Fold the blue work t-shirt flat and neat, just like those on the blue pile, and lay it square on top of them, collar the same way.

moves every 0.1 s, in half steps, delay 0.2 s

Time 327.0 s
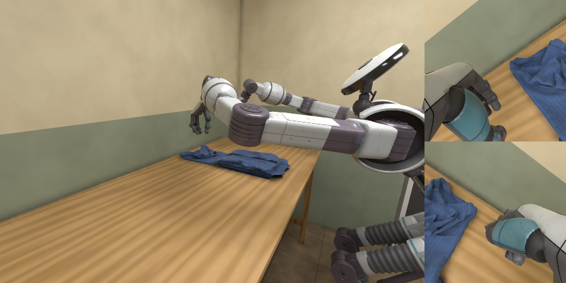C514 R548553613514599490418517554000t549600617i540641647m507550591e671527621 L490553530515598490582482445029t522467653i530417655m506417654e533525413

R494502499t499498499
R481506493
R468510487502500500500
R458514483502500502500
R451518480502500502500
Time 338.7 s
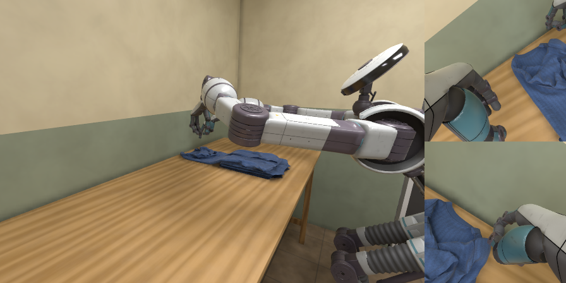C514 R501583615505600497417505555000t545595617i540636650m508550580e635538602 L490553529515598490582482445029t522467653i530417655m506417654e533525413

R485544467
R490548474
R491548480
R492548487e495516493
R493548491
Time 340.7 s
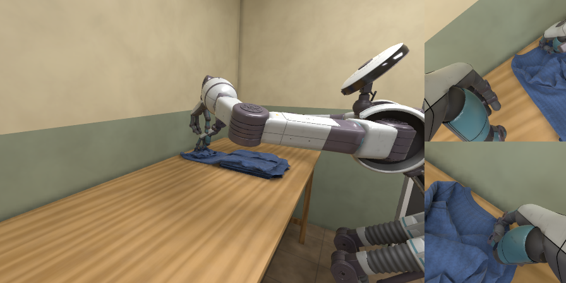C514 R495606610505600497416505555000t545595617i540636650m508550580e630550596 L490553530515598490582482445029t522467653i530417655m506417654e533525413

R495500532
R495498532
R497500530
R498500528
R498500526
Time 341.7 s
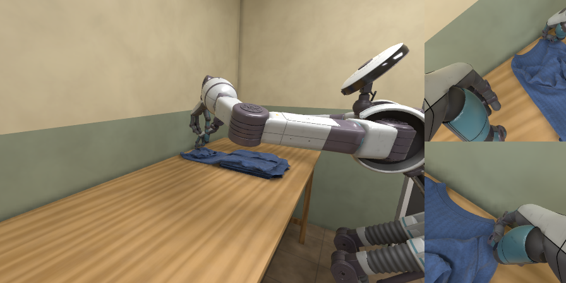C514 R493606625505600497416505555000t545595617i540636650m508550580e625549592 L490553530515598490582482445029t522467653i530417655m506417654e533525413

R503478507e505486505
R505468507e509480507
R509464507e510476512
R513458510e512478514
R514454512e514482512
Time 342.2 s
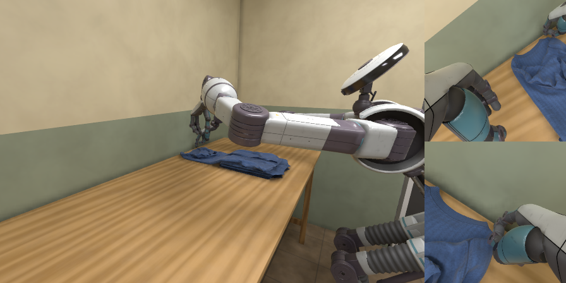C514 R494600628504600498416505555000t545595617i540636650m508550580e626547592 L490553530515598490582482445029t522467653i530417655m506417654e533525413

R517454511e518478515
R521454507
R528458504
R532462501
R534466501
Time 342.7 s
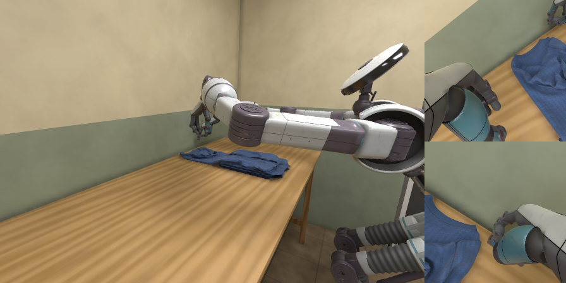C514 R498588630504600498416505555000t545595617i540636650m508550580e630541597 L490553530515598490582482445029t522467653i530417655m506417654e533525413

R533468499
R527474498
R522482500
R512492498
hold
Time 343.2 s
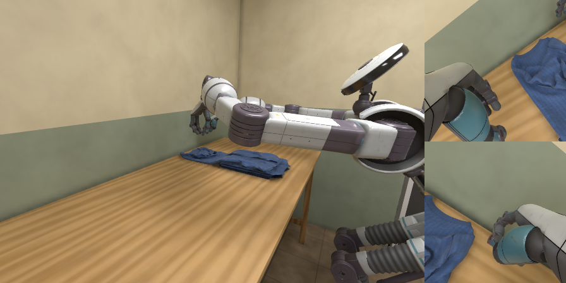C514 R507580630504600498416505555000t545595617i540636650m508550580e639538605 L490553530515598490582482445029t522467653i530417655m506417654e533525413

hold
hold
R500500500
Rt499492510i498499501m500499505
Rt496468528i495497502m500501527
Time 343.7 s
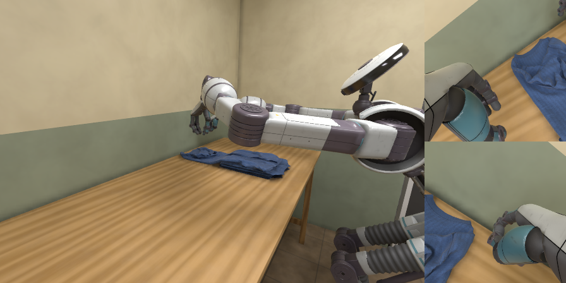C514 R508579630504600498416505555000t545595617i540636650m508550580e641538606 L490553530515598490582482445029t522467653i530417655m506417654e533525413

Rt488423538i492495503m499532563
Rt483410525i492494503m498571565
Rt484436508i495496502m499568540
Rt488462496m499541510
Rt493481496m500521500
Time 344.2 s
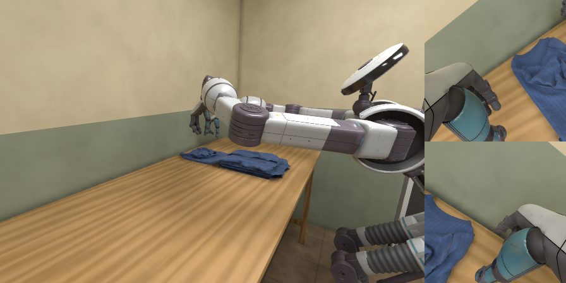C514 R508579630505600498416505555081t531513657i531631653m506597652e641538606 L490553530515598490582482445029t522467653i530417655m506417654e533525413

hold
hold
R498502500t500504501i500498500m500498499 L495504507t500499500i500502500m500501500
R494502497500500502500t500508502i500495501m500493500 L492508515t500496500
R490504496t500510501i500493501m500490500 L489510520502500502500t500499500i500501500
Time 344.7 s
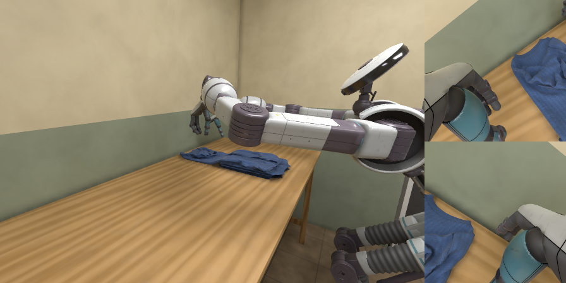C514 R508579630505600498416505555119t522487652i530629654m506629655e641538606 L490553530515598490582482445029t522467653i530417655m506417654e533525413

R490504496t500511500i500491500m500490500 L486510524
R491504494500498500500t500510500i500490500m500490500 L484512526502500502500
R489504494t500510500i500490500m500490500 L483514528502500502500
R486508496502498502500t500510500i500490500m500489500 L483516532501502504500
R486508496502498502500t500510500i500490500m500489500 L480518535
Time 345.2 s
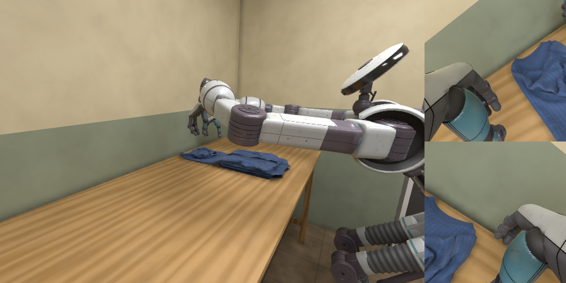C514 R505580629504600497416505554092t522503653i530616655m506614654e639538605 L486556536514599491582484445026t522465653i530419655m506418654e532526419

R486508496500498502500t500510500i500490500m500489500 L478522535502500502500e501504531
R485506496500496502500t500509500i500490500m500489500 L478522537503502505500e502504529
R485508494t500509500i500489500m500489500 L478522537e501508535
R485510496502498500500t500508500i500489500m500489500e487500490 L477524541503502505500e502510537
R483512495502496500500t500509500i500489500m500489500 L475528543
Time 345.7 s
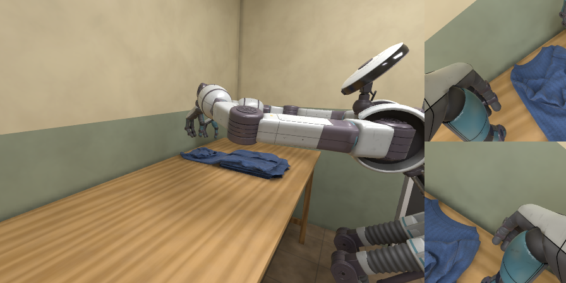C514 R501582628502600498414503552059t522518654i530599655m506596655e636539602 L480561545511599493581487444027t522466653i530419655m506418654e532528428

R481506495502496502500t500509500i500489500m500495500 L475526543503502505500
R483514495500496502500t500510500i500495500m500495500 L475532541503502505500
R482512497500496502500t500504500i500495500m500496500 L475530541503502505500
R480512497502498502500t500504500 L475530541503502505500
R480512497502498502500t500504499i500496500 L475530541503502505500
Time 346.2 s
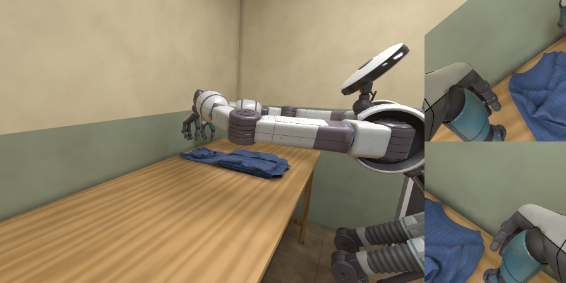C514 R497585626501600499413502549032t522532654i530584655m506584655e632540599 L473569557508600494581490442027t522466653i530419655m506418654e533531439

R484512499502498502500t500501500i500499500 L477532543503504507500
R484514499t500501500 L477532543505504507500e508512542
R484514499500498500500 L479532541505504505500e510512536
R484512499500498500500 L480530539505504505500e510514540
R486510500 L480532535503504505500
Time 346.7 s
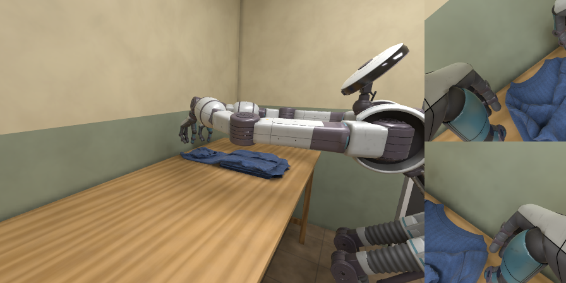C514 R492589626500600499412500547026t522534653i530581655m506581654e628542595 L466577568504600497579495439027t522466653i530419655m506418654e536536451

R488512502 L481534533503502505500
R489510504 L481530529503502505500
R489512502 L482530525
R492512501 L484528522
R491510503 L485528518
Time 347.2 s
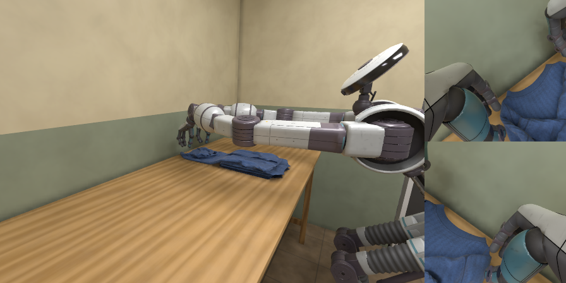C514 R488592626500600499412501547026t522535653i530581655m506581654e623543590 L461586578501600500578499437027t522466653i530419655m506418654e539540462

R493510503 L486526512
R494510501 L488526510
R496510501 L489522508
R496506501 L493518509
R496504501 L495512503
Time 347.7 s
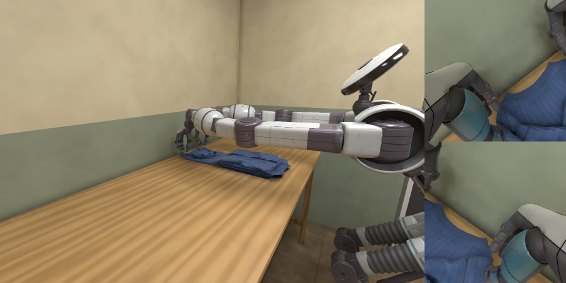C514 R486595627500600499412500547026t522535653i530581655m506581654e620544587 L457593581501600500578499437027t522466653i530419655m506418654e543543472

hold
hold
hold
R500506500 L500504502
R500512500 L500512502500502502500
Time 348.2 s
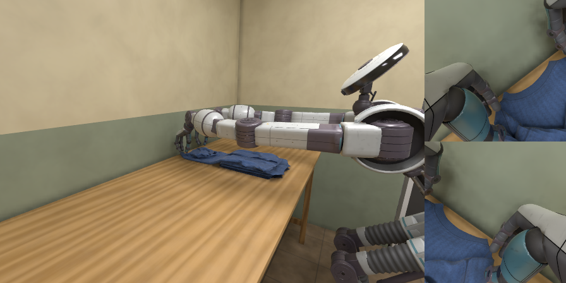C514 R485595627500600500412500547026t522535653i530581655m506581654e619544586 L456595582500600500578499437027t522466653i530419655m506418654e545544474

R498518500500498500500 L500518502
R498520502 L498522502
R498522500 L498522502
R498522502502500500500 L498522502
R498518502 L498518502
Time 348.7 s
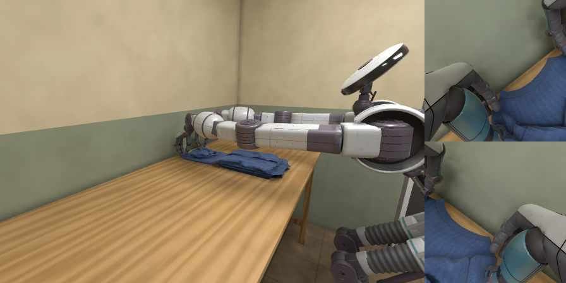C514 R485599627500600500411500546026t522535653i530581655m506581654e619546585 L456599583500600500577500436027t522466653i530419655m506418654e545546475

R498514502 L500514502
R500508500
L498502500502500500500
hold
hold
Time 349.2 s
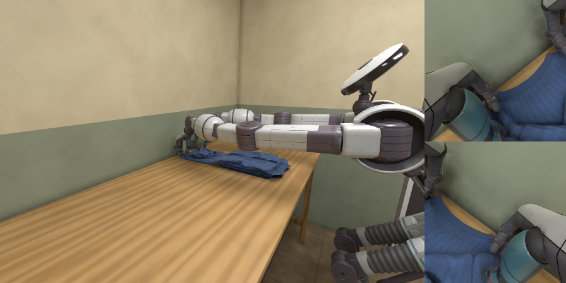C514 R485603627500600500411500546026t522535653i530581655m506581654e618548584 L455603583500600500577500436027t522466653i530419655m506418654e546548476

hold
L500502500
R500504502 L500504500
R500506502 L500506500
R500506500 L500506500
R500506500 L500506500
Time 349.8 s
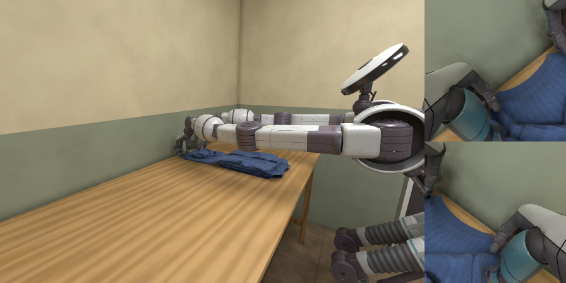C514 R485604627500600500411500546026t522535653i530581655m506581654e618548584 L455603583499600500577501436027t522466653i530419655m506418654e546549476

R500508500 L500506500
R500508500
R500506500 L500502500
R500506500 L500504500
R498506500 L500506500
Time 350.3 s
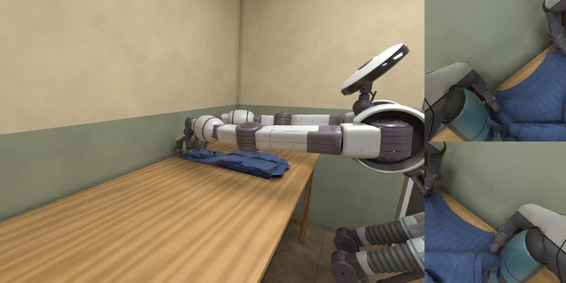C514 R485605627500600500411500546026t522535653i530581655m506581654e618549584 L455605583500600500577501436026t522466653i530419655m506418654e546549476

R498508500t499500500 Lt499500500
L500506502
Lt500500501
Rt500499500 L498508502
Rm499500500 L498508500
